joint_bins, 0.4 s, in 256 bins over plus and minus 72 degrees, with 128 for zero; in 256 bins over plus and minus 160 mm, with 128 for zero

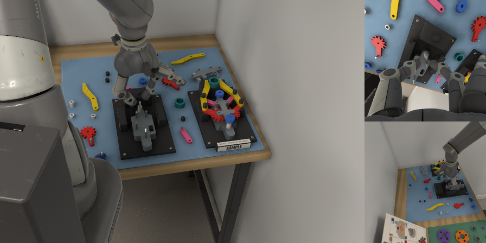R joints -36 26 -49 127 20 42 1, 485 -61 896, 4 -4 -100, 68 -73 5, 20, tips 0 -23 175, 30 125 157, 0 21 178, -30 124 157. Torso joints 734. Base. Camera -342 -259 1658, 70 6 -71, 14 -99 5

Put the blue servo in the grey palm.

129 130 129 126 129 129 127 33 128 128 128 128 128 128 128 128 128 128 128 128 128 76 128 128
